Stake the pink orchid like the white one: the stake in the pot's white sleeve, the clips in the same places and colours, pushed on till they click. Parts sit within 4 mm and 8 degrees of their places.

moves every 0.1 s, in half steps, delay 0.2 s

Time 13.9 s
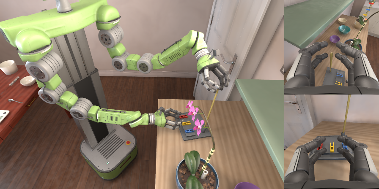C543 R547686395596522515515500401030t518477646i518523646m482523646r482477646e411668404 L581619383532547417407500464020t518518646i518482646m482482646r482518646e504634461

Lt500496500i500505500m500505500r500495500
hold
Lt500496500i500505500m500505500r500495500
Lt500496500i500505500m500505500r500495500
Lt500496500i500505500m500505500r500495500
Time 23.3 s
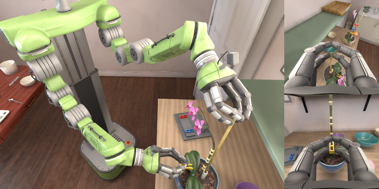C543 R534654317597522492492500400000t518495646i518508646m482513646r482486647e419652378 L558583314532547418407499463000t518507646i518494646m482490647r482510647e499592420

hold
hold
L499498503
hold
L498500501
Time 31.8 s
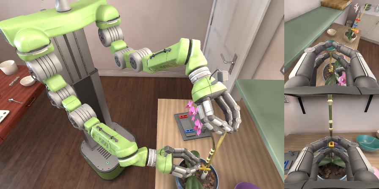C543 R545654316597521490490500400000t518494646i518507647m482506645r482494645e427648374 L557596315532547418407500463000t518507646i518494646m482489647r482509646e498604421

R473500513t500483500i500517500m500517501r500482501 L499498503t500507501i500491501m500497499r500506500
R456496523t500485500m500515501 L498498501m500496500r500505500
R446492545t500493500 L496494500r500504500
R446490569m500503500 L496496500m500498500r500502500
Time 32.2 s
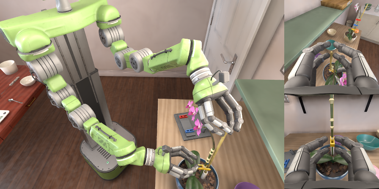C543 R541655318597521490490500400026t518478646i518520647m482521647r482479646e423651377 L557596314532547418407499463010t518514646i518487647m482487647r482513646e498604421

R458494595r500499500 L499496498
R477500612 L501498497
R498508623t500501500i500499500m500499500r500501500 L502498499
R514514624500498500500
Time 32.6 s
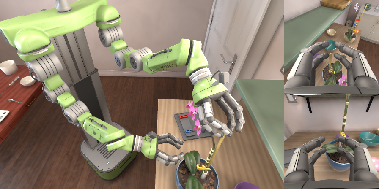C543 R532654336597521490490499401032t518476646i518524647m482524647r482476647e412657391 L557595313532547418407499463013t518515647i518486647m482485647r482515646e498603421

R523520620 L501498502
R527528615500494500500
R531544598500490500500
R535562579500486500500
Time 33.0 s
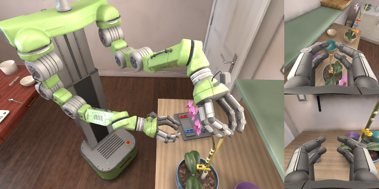C543 R536658362597521491491499400030t518477646i518523647m482523647r482477647e407659401 L557596313532547418407499463013t518515647i518486647m482485647r482515646e498602420

R538578562500480500500
R537584551502478499500 L498500501
R534580539502478499500
R529570533500480500500
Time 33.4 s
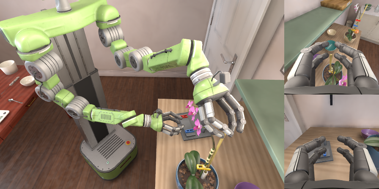C543 R544674376598521504504500400030t518477646i518523647m482523647r482477647e411663401 L557596313532547418407499463013t518515647i518486647m482485647r482515646e498602420

R520548524500486500500
R510530517500492500500
R502512510
hold
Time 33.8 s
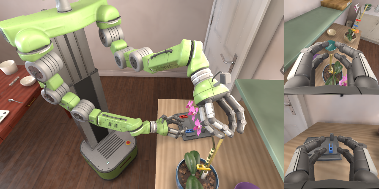C543 R549686382597521514514500401030t518477646i518523647m482523647r482477647e416667400 L557596313532547418407499463013t518515647i518486647m482485647r482515646e498603420

hold
hold
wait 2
R501502502
R505506502
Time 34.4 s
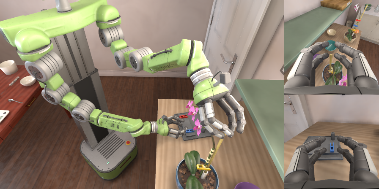C543 R549686382597521514515500401030t518477646i518523647m482523647r482477647e416667400 L557596313532547418407499463013t518515647i518486647m482485647r482515646e498602420

R510510502
R514516502501500502500
R518522505
R520522504
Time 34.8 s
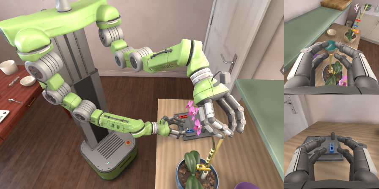C543 R552689382597521515515500401030t518477646i518523647m482523647r482477647e419667399 L557596313532547418407499463013t518515647i518486647m482485647r482515646e498602420

R518522505
R515518504
R511514504
R505506502
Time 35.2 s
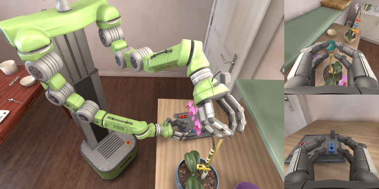C543 R556694383597522515515500401030t518477646i518523647m482523647r482477647e423667398 L557596313532547418407499463013t518515647i518486647m482485647r482515646e498603420

R501502502
hold
hold
Rt500502500i500497500m500497500r500503500
Rt500505500i500495500m500495500r500505500
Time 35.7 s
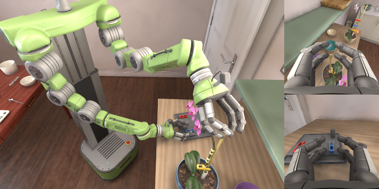C543 R557695383597522515515500401030t518477646i518523647m482523647r482477647e424667398 L557596313532547418407499463013t518515647i518486647m482485647r482515646e498603420

Ri500495500m500495500
Rt500505500i500495500m500495500r500505500
Rt500504500i500495500m500495500r500505500
Rt500504500i500495500m500494500r500505500
Rt500504500i500495500m500494500r500505500
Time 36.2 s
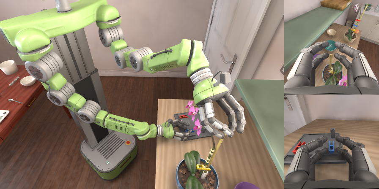C543 R557695383597522515515500401018t518483646i518517647m482518647r482482647e424667398 L557596313532547418407499463013t518515647i518486647m482485647r482515646e498602420

Rt500504500i500495500m500494500r500506500
Rt500504500i500495500m500497499r500503500
Rt500504500i500495500m500499499r500501499
Rt500504500i500495500
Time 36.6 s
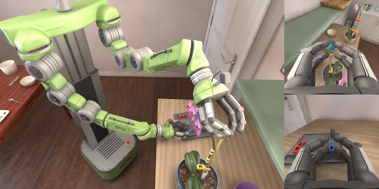C543 R557695383597522515515500401007t518488646i518511647m482514648r482486648e424667398 L557596313532547418407499463013t518515647i518486647m482485647r482515646e498602420

Rt500504500i500495500
Rt500504500
R498498501t500502499i500495498m500493498r500506498
Rt500502498i500495497r500507498
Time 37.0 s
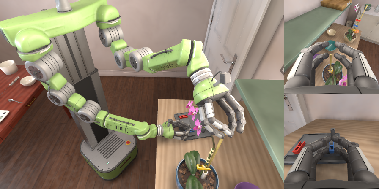C543 R557695383597522515515500401000t518493647i518506648m482514647r482486647e424667398 L557596313532547418407499463013t518515647i518486647m482485647r482515646e498602420

hold
Rm500494498r500506498
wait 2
R499492503
R498482501
R495464498
R489448494500502500500
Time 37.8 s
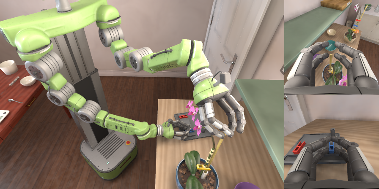C543 R557694383596522515515500401000t518492646i518505646m482513647r482486647e424667398 L557596313532547418407499463013t518515647i518486647m482485647r482515646e498602420

R476430487500506500500
R462416476500512500500
R448406465500518500500
R440400457500520500500
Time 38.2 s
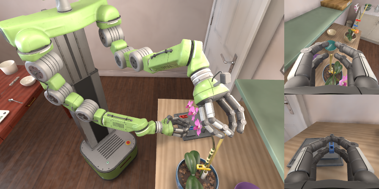C543 R554682380597522511512500401000t518492646i518505646m482513647r482486647e418663399 L557596313532547418407499463013t518515647i518486647m482485647r482515646e498602420

R441400448499520498500
R445406440499518498500
R453420423500512500500
R459432407500508500500
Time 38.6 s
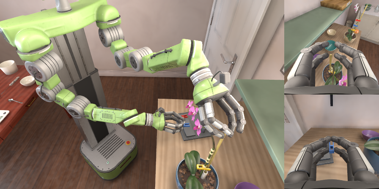C543 R541662370598522498498500400000t518492646i518505646m482513647r482486647e409658401 L557596313532547418407499463013t518515647i518486647m482485647r482515646e498602420

R466442394
R474446388
R480456392
R487462402
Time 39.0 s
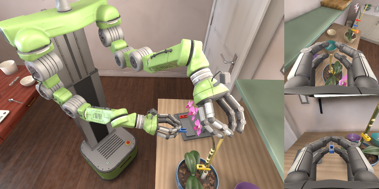C543 R533648349597522493493500400000t518492646i518505646m482513647r482486647e411654394 L557596313532547418407499463013t518515647i518486647m482485647r482515646e498602420

R499470412
R506478424
R510484436
R510488447
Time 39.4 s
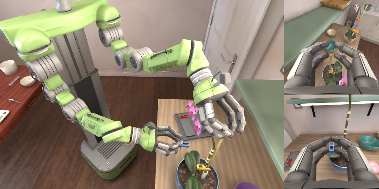C543 R532641328597522493493500400000t518492646i518505646m482513647r482486647e417649382 L557596313532547418407499463013t518515647i518486647m482485647r482515646e498603420

R507490464t500502499i500497498
R504494480
R501496493
hold
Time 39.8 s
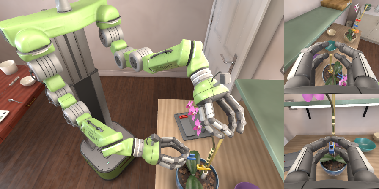C543 R534638318597522493493500400000t518492646i518505646m482513647r482486647e421645376 L557596312532547418407499463013t518515647i518486647m482485647r482515646e498603420

hold
hold
R504498503498502501500i500496499
R511498504498504501500
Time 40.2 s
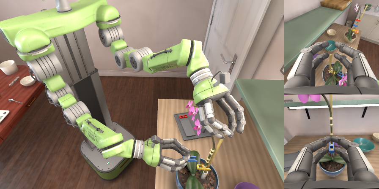C543 R534638317597522493493500400000t518493646i518506646m482513647r482486647e421645375 L557596313532547418407499463013t518515647i518486647m482485647r482515646e498603420

R522498505500506500500
R531500505500508500500i500496498
R535500504
R537500503501504502500
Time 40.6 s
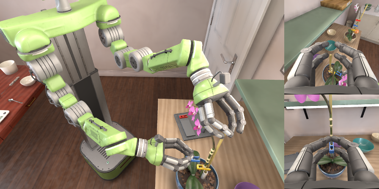C543 R539639317597522489489500401000t518492646i518505646m482513647r482486647e424644376 L557596313532547418407499463013t518515647i518486647m482485647r482515646e498603420

R535500499501504502500
R530500499
R524498500
R520498500
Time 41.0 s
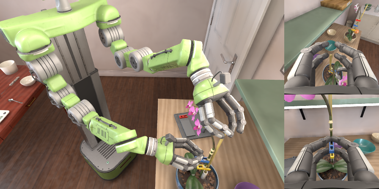C543 R547639316596523487486500401000t518492646i518505646m482513647r482486647e429641375 L557596313532547418407499463013t518515647i518486647m482485647r482515646e498603420

R513496500
R507498501
R504498503
hold
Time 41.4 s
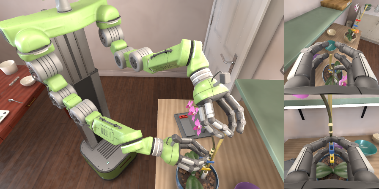C543 R550639316596523487486500401000t518492646i518505646m482513647r482486647e431640373 L557596313532547418407499463013t518515647i518486647m482485647r482515646e498603420

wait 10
Rt500501499i500498499m500495498r500505498
Rt500496500i500504500m500499499r500501499
Rt500491501i500510501m500503500r500497500
Rt500491501i500512501m500505500r500496500
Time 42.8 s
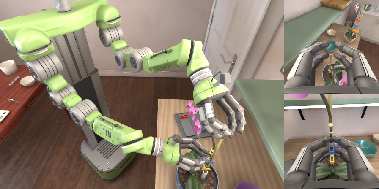C543 R550639316596523487486500401000t518491646i518506646m482513647r482486646e431640373 L557596313532547418407499463013t518515647i518486647m482485647r482515646e498603420

Rr500496501
Rr500498500
hold
hold
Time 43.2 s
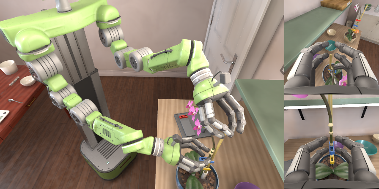C543 R550639316596523487486500401019t518482647i518518647m482518647r482482647e431640373 L557596313532547418407499463013t518515647i518486647m482485647r482515646e498603420

R495498504
R490502507
R481502507
R476500505
R476498505
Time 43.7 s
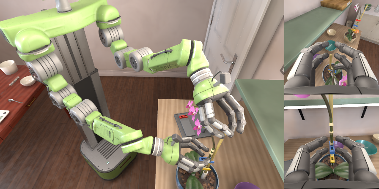C543 R549639316596523487486500401020t518482647i518518647m482518647r482482646e430641374 L557596313532547418407499463013t518515647i518486647m482485647r482515646e498603420

R479496503
R486500502
hold
hold
